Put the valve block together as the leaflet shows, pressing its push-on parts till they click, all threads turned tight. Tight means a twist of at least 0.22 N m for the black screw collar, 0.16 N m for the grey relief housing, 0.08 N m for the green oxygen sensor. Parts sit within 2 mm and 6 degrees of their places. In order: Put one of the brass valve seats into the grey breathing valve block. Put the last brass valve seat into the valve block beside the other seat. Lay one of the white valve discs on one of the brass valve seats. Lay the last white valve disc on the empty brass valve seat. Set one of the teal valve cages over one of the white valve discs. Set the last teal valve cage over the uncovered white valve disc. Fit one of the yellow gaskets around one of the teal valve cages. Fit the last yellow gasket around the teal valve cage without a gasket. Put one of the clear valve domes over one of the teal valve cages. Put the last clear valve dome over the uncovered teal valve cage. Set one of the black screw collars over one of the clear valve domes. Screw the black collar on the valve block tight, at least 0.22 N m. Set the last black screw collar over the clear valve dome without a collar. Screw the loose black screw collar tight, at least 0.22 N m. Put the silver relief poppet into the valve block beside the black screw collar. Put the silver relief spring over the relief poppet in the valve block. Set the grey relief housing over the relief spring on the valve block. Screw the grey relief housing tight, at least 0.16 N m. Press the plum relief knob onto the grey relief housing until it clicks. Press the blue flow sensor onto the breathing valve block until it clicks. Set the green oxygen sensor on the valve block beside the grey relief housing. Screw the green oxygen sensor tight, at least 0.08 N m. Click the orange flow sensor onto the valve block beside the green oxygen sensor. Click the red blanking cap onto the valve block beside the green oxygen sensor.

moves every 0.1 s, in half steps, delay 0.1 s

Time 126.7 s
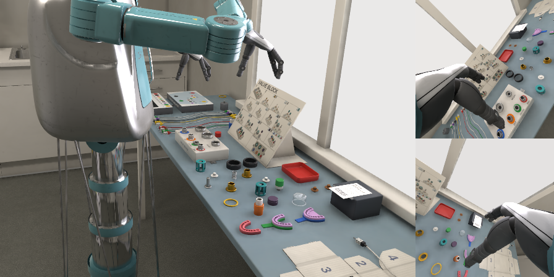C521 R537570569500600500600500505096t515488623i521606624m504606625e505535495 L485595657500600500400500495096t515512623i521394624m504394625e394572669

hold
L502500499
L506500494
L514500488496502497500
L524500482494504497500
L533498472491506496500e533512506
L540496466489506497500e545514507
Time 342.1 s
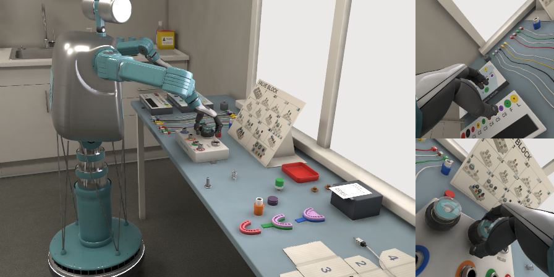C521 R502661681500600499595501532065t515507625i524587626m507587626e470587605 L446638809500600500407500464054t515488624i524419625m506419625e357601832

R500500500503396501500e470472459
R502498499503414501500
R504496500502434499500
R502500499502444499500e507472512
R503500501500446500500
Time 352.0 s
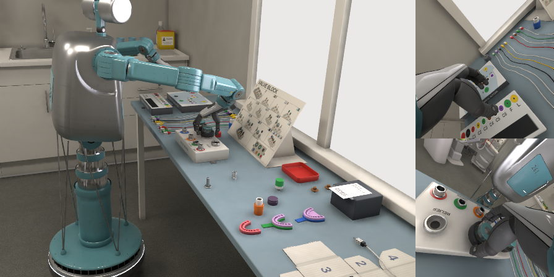C521 R501661681499600501401499485065t515507624i524586625m507587625e482592640 L446638809500600500407500464054t515488624i524419625m506419625e357602832

R502498499498414497500
R502500499499458498500
R503500498499488498500
hold
hold
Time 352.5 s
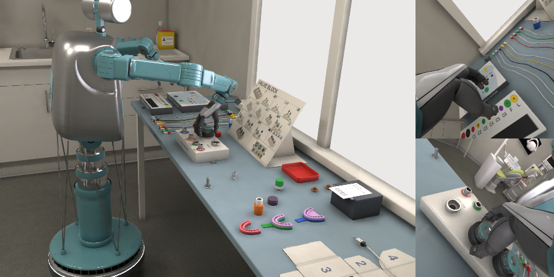C521 R502661681500600500415500448065t515507624i524586625m507587625e482590645 L446638809500600500407500464054t515488624i524419625m506419625e357602832

Rt500503500i500497500m500497500
Rt500505500i500495500m500495500
Ri500495500
Rt500504500i500495500m500495500
Rt500504500i500495500m500495500
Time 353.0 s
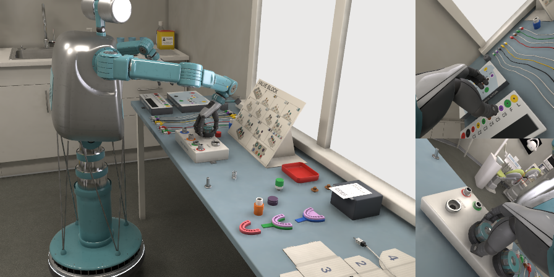C521 R502661681500600500415500448055t515511625i524580626m507581626e482590645 L446638809500600500407500464054t515488624i524419625m506419625e357601832

Rt500499500i500499500m499500500
Rt500507499i499497499m499497499
Rt501515498i499494499m499493498
R500500500500510500500t501521497i499491499m500490498
R500498500500546500500i499491499
R499498498500584500500t501520497i499489499m500489498e499504462
R499500498500604500500
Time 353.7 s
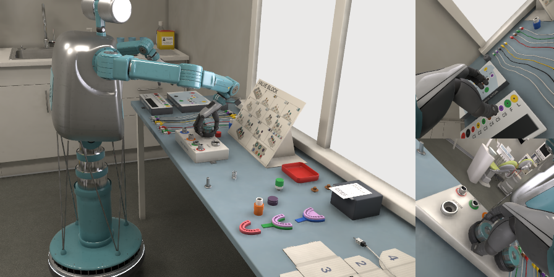C521 R502661681500600500403500476052t515513624i524580625m506581625e482591641 L446638809500600500407500464054t515488624i524419625m506419625e357602832

R500500500500608500500
R502500499500608500500e484500415
R501498497500606500500
R501500497500606500500e471490404
R501500497502606499500
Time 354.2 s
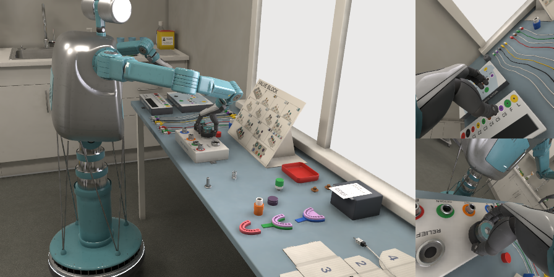C521 R502661681500600499425501566052t515513624i524580625m506580625e477591620 L446638809500600500407500464054t515488624i524419625m506419625e357602832

R501500497502608499500
R501500497502604499500e458478421
R501500497500594500500
R503500496500582500500e472466458
R502500495500574500500
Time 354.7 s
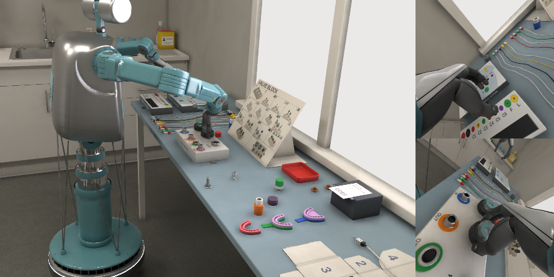C521 R502661681499600500503500600052t515513624i524580625m506581625e468586602 L446638809500600500407500464054t515488624i524419625m506419625e357602832

R500500496499564498500
R500500496499558498500e493472492
R498500497499554498500
R498500497500556500500
R498500497498564501500
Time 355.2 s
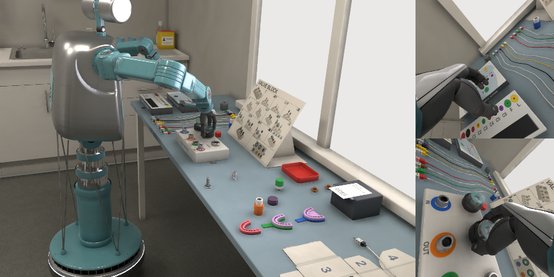C521 R502661681499600501553500584052t515514624i524580625m506581625e466581599 L446638809500600500407500464054t515488624i524419625m506419625e357601832

R498500497497572499500
R499500498499582498500e513520515
R501500497499594498500
R501500497497604499500
R499500498497608499500e546518578
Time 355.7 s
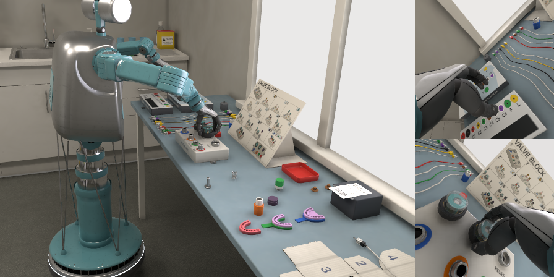C521 R502661681499600501597501523052t515514624i525580625m506581625e471588606 L446638809500600500407500464054t515488624i524419625m506419625e357602832

R499500498497608499500
R501500497497608499500i497487498
R500500496497608499500t507519498m500488498e531524588
R499500498498608501500
R498498497498586501500
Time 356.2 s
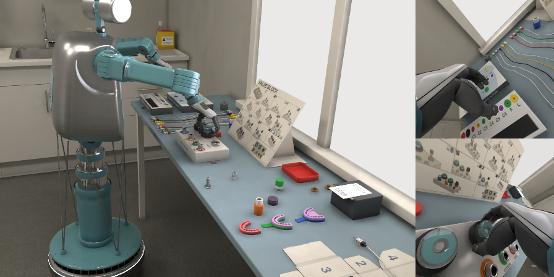C521 R502661682500600501575500434052t511513624i525579625m507580625e480594628 L446639809500600500407500464054t515488624i524419625m506419625e358602832

R496498497498546501500t508521497i497489499
Rt511521497m499490498
hold
Rt513521497
Rt511516498i498492499m499492498
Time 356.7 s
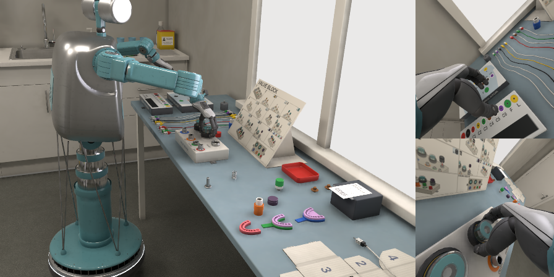C521 R502661681500600500562500421051t509513624i525579625m508580625e480595632 L446638809500600500407500464054t515488624i524419625m506419625e357602832

R500500500502500499500t504505500i499497500m500497500
R500500500502498499500t500499500i500501500m500501500
R500500500500496500500t500499500i500501500m500501500
R500500500498494501500t500498500i500502500m500502500
R500500500500490500500t500498500i500502500m500502500
